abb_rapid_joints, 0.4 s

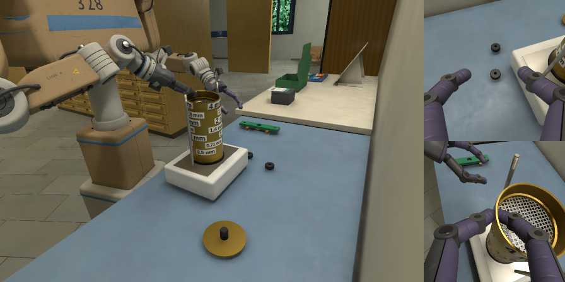R joints 16 22 -61 124 -13 -59 121, 321 28 278, 51 62 -59, 80 -59 8, 0, tips 0 -6 144, 0 6 146. L joints -12 18 -5 107 -32 -30 108, 406 192 182, 70 -44 -57, -53 -85 0, 58, tips 0 37 146, 0 -37 147. Torso joints 667. Base. Camera 617 -617 461, -31 84 -44, 95 32 -6
T_ROB_R: MoveAbsJ [16.0,21.7,-61.0,123.7,-12.7,-58.7,120.5], vmax, fine, tool0;
T_ROB_R: g_MoveTo 0.0;
T_ROB_R: Set_thumb [0.0,-6.2,144.4];
T_ROB_R: Set_index [0.0,5.7,146.0];
T_ROB_L: MoveAbsJ [-12.0,17.9,-5.4,107.1,-32.2,-29.6,108.3], vmax, fine, tool0;
T_ROB_L: g_MoveTo 57.9;
T_ROB_L: Set_thumb [0.0,37.3,146.0];
T_ROB_L: Set_index [0.0,-37.2,146.9];
Set_torso [666.5];
Set_base [0.0,0.0,0.0];

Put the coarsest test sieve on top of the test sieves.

T_ROB_R: MoveAbsJ [15.3,22.1,-61.6,122.2,-10.1,-56.6,118.0], vmax, fine, tool0;
T_ROB_R: Set_thumb [0.0,18.4,128.7];
T_ROB_R: Set_index [0.0,-33.2,117.0];
T_ROB_L: g_MoveTo 58.2;
T_ROB_L: Set_thumb [0.0,37.1,146.0];
T_ROB_L: Set_index [0.0,-37.4,146.9];
Set_base [0.1,-0.2,0.0];
